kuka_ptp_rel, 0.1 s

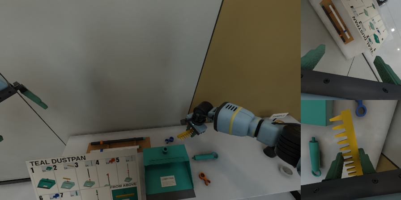R joints 75 35 -88 73 -107 66 -77, 530 -240 113, 7 6 -100, 89 45 9, 34. L joints 78 81 -39 127 105 -102 99, 326 358 478, 16 -16 -97, -76 61 -22, 110. Torso joints 506. Base. Head 0 41. Camera 112 0 739, 75 0 -66, 0 -100 0

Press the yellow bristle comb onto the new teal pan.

R: PTP_REL {A1 0.11, A2 0.55, A3 -0.25, A4 5.58, A5 -1.69, A6 1.89, A7 7.52}
R: GRIP(24.0)
L: PTP_REL {A1 -0.01, A2 -0.04, A3 -0.01, A4 -0.06, A5 -0.03, A6 -0.01, A7 -0.03}
